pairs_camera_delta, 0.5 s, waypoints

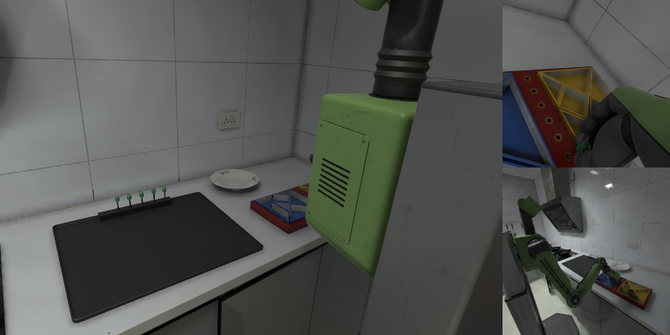R 280 99 1101, -7 93 36, 35 -32 88, 6, tips 16 36 124, 24 58 125, 6 55 125, -10 43 57. Base. Camera 550, 6 -93 -36

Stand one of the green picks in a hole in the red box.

position x=+0 y=+0 z=+0 rotation rx=+0.0 ry=+0.1 rz=-0.1 grip=+10 thumb thumb_x=+0 thumb_y=-6 thumb_z=+0 index index_x=+0 index_y=+4 index_z=+0 middle middle_x=+0 middle_y=+6 middle_z=+0 ring ring_x=+0 ring_y=+0 ring_z=-1 | base forward=+0 left=+0 turn_left=+0.0
